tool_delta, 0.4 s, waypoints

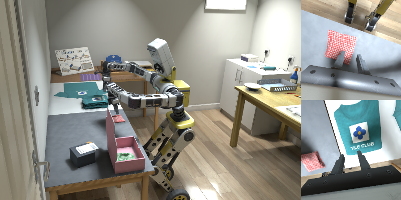R -352 795 2156, -13 99 -4, -30 0 96, 40. L -216 861 1868, 19 98 9, 38 1 -92, 36. Base. Camera 955, 2 38 93, 100 -4 0

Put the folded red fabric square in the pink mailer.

R500500500 L479505576502501508500 B500500500
